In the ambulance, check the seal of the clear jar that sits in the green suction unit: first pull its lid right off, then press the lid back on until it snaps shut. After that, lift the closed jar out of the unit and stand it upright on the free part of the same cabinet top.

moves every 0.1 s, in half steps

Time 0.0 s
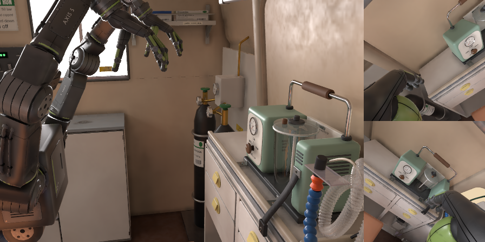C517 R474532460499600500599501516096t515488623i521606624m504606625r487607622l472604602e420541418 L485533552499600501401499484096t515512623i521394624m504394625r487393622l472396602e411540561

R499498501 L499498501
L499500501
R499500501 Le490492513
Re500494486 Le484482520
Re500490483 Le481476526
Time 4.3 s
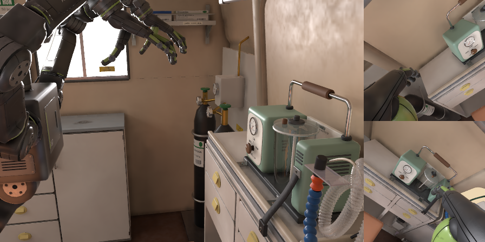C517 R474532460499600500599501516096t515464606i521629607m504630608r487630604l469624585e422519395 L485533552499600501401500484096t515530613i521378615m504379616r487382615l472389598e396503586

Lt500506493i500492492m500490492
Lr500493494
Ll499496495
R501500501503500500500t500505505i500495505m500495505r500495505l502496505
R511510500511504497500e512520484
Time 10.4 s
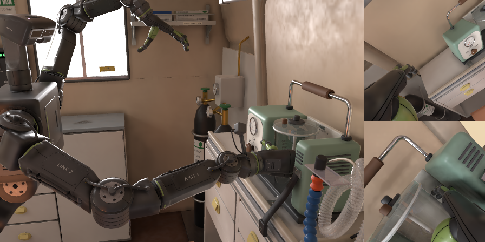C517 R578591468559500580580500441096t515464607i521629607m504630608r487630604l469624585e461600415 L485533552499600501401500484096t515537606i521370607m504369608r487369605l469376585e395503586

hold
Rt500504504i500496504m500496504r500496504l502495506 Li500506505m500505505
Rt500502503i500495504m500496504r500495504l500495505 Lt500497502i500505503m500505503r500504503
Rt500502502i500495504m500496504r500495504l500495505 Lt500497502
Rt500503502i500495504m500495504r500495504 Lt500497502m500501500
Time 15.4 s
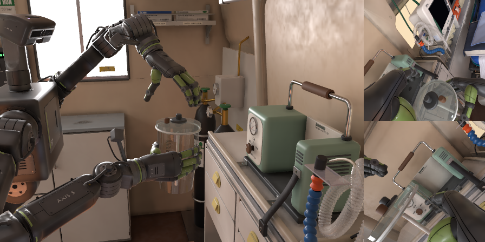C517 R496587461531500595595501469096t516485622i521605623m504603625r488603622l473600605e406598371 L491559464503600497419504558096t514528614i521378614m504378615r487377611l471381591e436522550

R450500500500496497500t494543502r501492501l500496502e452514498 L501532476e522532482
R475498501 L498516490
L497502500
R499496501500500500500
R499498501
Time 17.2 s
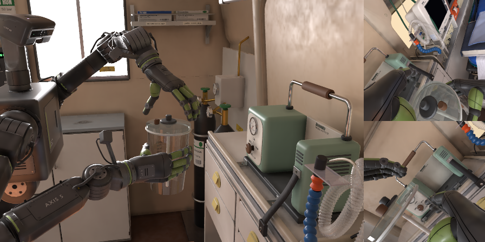C517 R491588461530500595595500470096t517485622i521605623m504603625r488603622l473600605e400600371 L490567462502600495419505558096t514528614i521378614m504378615r487377611l471381591e440527551

L493538504e514522508
L496530502e516524504
L496518502e510518501
L496506502e504508498
Le501502499
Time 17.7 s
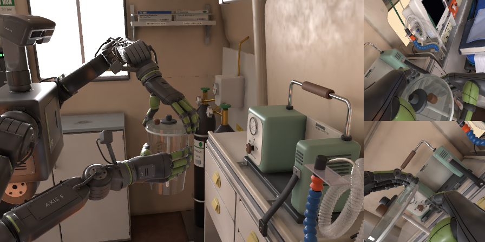C517 R491588461530500595595500470096t517485622i521605623m504603625r488603622l473600605e400600371 L490575462502600494419505558096t514528614i521378614m504378615r487377611l471381591e443532553

Rt495543502m501469498r501491502l500495502
Lt501500500i500502501m500501501r500501501l500502502
Lt501495504i500505504m500505504r500504504l501505505
Rl500502499 Li500505504r500505504
Lt500496503i500505504m500506504r500506504l500505504
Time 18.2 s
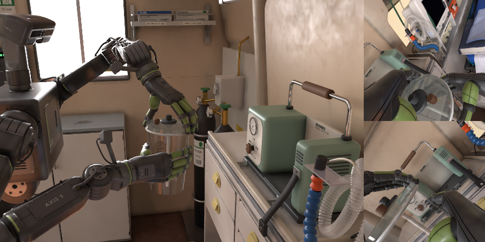C517 R491588461530500595595500470096t517485622i521605623m504603625r488603622l473600605e400600371 L489574462502600494419505558096t515525616i521381616m504382618r487380614l472385594e443531553

Li500501500m500506503r500507504l500505504
Ri500461503r501492502l499501499 Lt500504497i500501500m500506503l500505504
Lm500503502r500505503l500505504
Lt500484505i500512505m500505501r500504502l500503502
Rt497543502l500503498 Lt502464510i500521508m500509501
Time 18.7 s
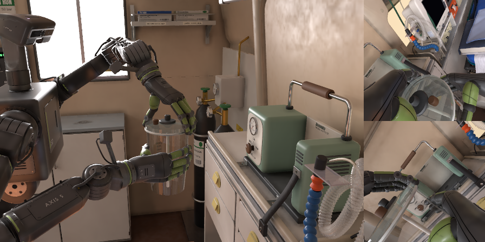C517 R491588461530500595595500470096t514485621i522604624m504603626r489603623l472602603e400600371 L489574462502600494419505558096t515524616i521384618m504388622r488389619l472393600e443531553

Lt503451508i499528507m500513501
Li499527506m500514501
Lt502459504i499530507m500517502r500502501l499499500
Li498529507
Rt500542502r499492502 L499496501
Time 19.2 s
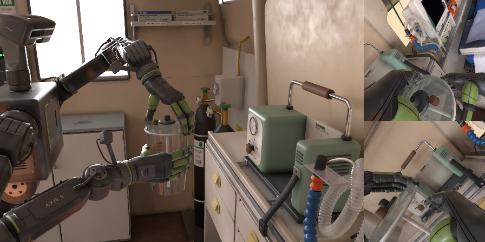C517 R491588461530500595595500470096t513485621i522604624m505603626r489603623l472605601e400600371 L489574462501600494419505558096t515514620i522388619m504390622r488391620l472395602e443531553

L499490501
L497484503
L497478503
L497472503
L500464503r500507502
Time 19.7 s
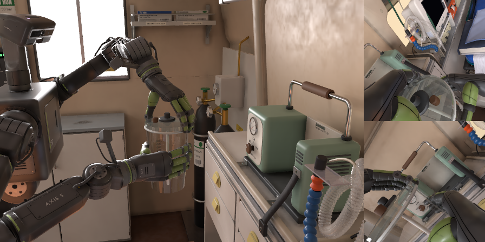C517 R491588461530500596596499470096t516485622i522604624m505603626r488602623l472605601e400599371 L490571462501600494419504558096t516514621i522387619m503390622r487391620l472394601e443531553

L499464504
L496466502
L497464503t498460503i498531507m502517503r501500500
Rt498543502i498462503r501493501 L499464504t496461502m502518502
L499466504t495461502r502507502
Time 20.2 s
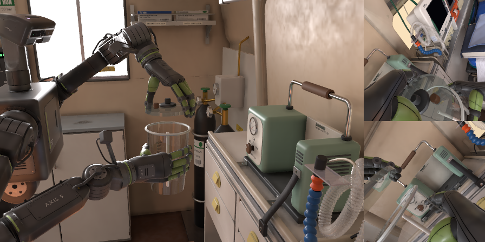C517 R491588461530500595595500470096t516485622i522604624m504603626r488603623l472605601e400600371 L490562462502600494419505558096t519513622i521385618m503388622r487391620l472394601e441528551

L497472503
L497482503t494462502i499534508
L499490501
Lt493463502m502520503r502508502
L496498502
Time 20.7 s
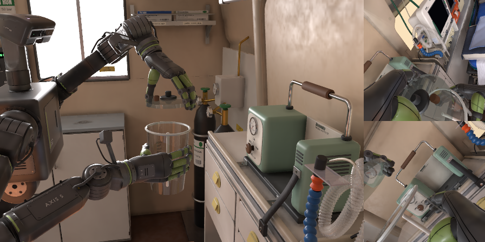C517 R491588461530500595595500470096t516485622i522605624m504603626r488603623l472605601e400600371 L490558462501600494419505558096t517513622i522384619m504388622r488391620l472394601e440527550

Le496496499
L496510504499500501500
L496528504497500506500t494464502m502521502r501510503
L496542504499500507500
L496548504499500507500
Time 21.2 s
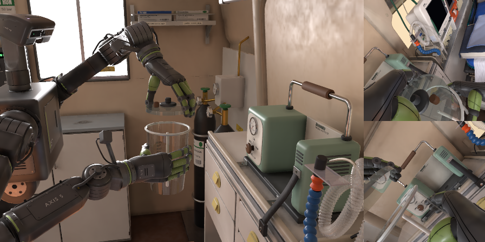C517 R491588461530500595595500470096t516485622i522604624m504603626r488602623l472605601e400600371 L490564462498600493418503558096t515513622i522385619m504388622r488391621l472394601e442529551

L494544503497500506500
L494536503e506512506
L494526503t496464502i497534507r501511503e503504500
L494516500
L496512502
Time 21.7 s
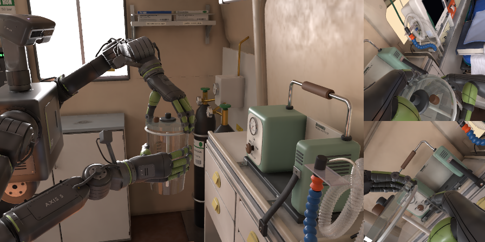C517 R491588461530500595595500470096t515485622i522604624m504603626r488602623l472605601e400600371 L489573462496600492418501558096t515513622i522385619m504388622r488391621l472394601e444532553

L497514503t497465502i497535507m502522502r501512503
L497518503
L496524502501500501500
L493530502
L493536502t498465503m502522503
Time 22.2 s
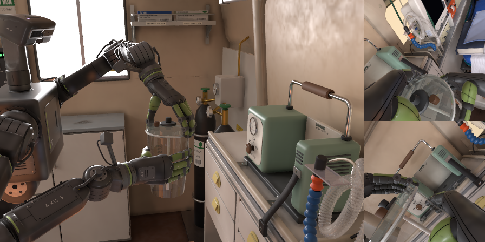C517 R492589461530500595595501470096t511485621i520604624m503603626r487603623l472605601e400600371 L489576462497600491418503558096t515513622i522385618m504388622r488391621l472394601e444534554

Rt505551500i500467503m502475498r501495501 L493540502t503455501i499529507m500515502r500508502
L493542502
L492540500e514526494
L492538500e515530493
Lr500508502
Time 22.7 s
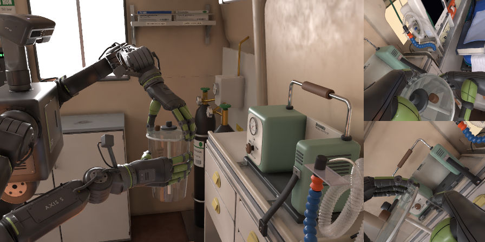C517 R492591461530500595595502470096t505487621i518606623m501605625r486606622l472605601e399600371 L489579462498599490419504558096t516511622i522383617m504386621r487389620l472394601e446537556

L492530500
L492520500
L493506502
L493494502r500507502
L493486502
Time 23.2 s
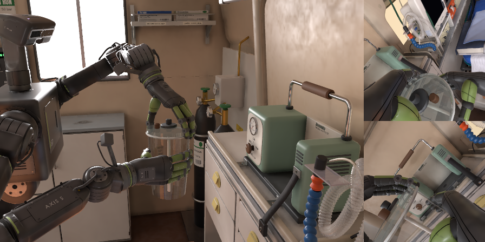C517 R491589461530500595595501470096t509487622i519606623m502606625r487606622l472605601e400600371 L489576463497600491419503558096t516511622i522383617m504386621r487389619l472394601e446536555

L496484502
Rt504549499r500493501 L496482502e493486487
Rt501549499r500494501 L497484503e493486490
L497488503e496492493
Rt497549499i500465504m501474499
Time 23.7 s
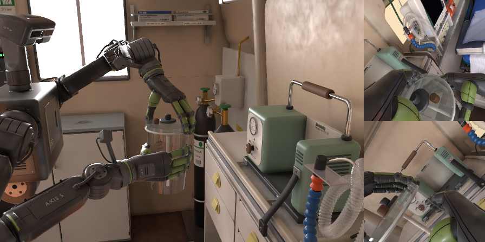C517 R491587461529500596596500471096t514487622i521606623m503605625r488604622l472605601e400599371 L489573463495600492419501558096t517511622i523383617m504386621r487389619l472394601e445534554

hold
Rt495549499r500494501 Lt501458501i498527508m501516503r501506502
Lt499480503i499513506m500507502r500503501
Lt500501500i500500501m500499500r500499500
Rt494549498m501473499 Lt500502499i500499499m500498499r500498499l500498498
Lt500504498i500498497m500497497r500496497l500495497
Lt500508496i499494493m500493493r500492494l501491493
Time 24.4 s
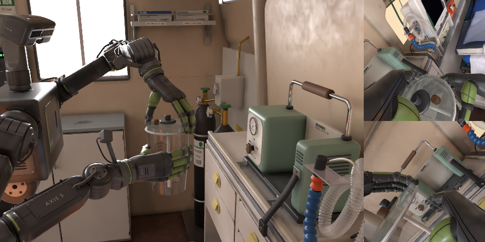C517 R491588461530500595595500470096t510487622i521606623m503605624r488605621l472605601e400599371 L489573463496600492419501558096t517515621i523381616m504383620r487387618l472393600e444534554

Lt500514491i499494494m500492493r500491494l500490492
Rt500549499r501491502 Lt499513492i499499500m500496497
Lt498506495i499503503l499496496
L496476502t498500499m500502501
Rt502548499r500491502 L497438503m500501501l500499499
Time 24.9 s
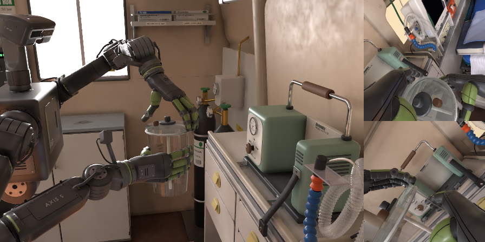C517 R491588461530500595595500470096t507487622i522606623m504606624r489607621l472605601e400600371 L489571463495600492418501558096t515528613i521378614m504378615r487378612l471382592e444533553

L493414516t500499501
L484414534
R502496516 L472430559e478468543
R511494538t503548500i498464505m501471500l501500500e539526515 L461454579e478474570
R520492558e557548530 L460470586e479486580
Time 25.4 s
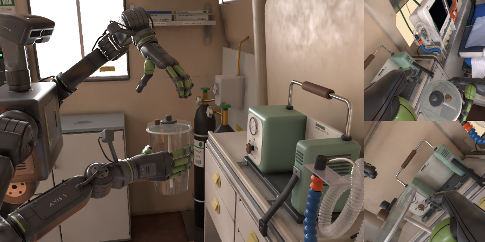C517 R492588464530500595595500470096t508488622i522607623m504607624r489607621l473605601e404602373 L484552474496600492418501558096t515527614i521379614m504378616r487378612l471382591e439526562

R523492569e569560544 L462478583e479492574
R524490576501498499500i498462505r499490502l499499501e576558553 L462478577e475494570
R529490586 L458476579e472498570
R532488591501498499500 L457474580e469500570
R532486597 L461478576e470502563
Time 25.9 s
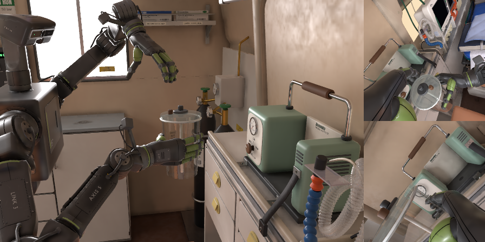C517 R501586486529499596596500471096t509488622i521608623m503607624r488607621l472605601e426619390 L474546496496600492418501558096t515527614i521379614m504378616r487378612l471382591e431524583

R533488598500498500500 L469484559e477504547
R533488598t502547500l501500500 L482490530e489504523
R535488594501498499500 Le499502504
R538490591 L499498499
R542492590l499499501
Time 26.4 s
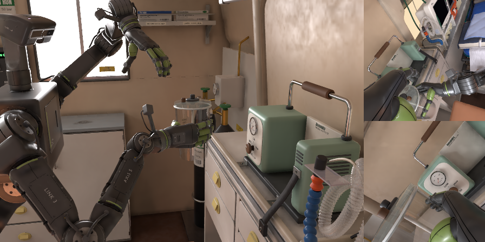C517 R510585513526499596596500474096t509488622i521608623m503607624r488607621l473605601e444626416 L470544504495600492418501558096t515527614i521379614m504378616r487378612l471382591e428525589

R547492589501500499500
R552492588501498499500
R554492585m501471499l501497502e539480581
R560494579e539468575
R564496575503500500500e536462573
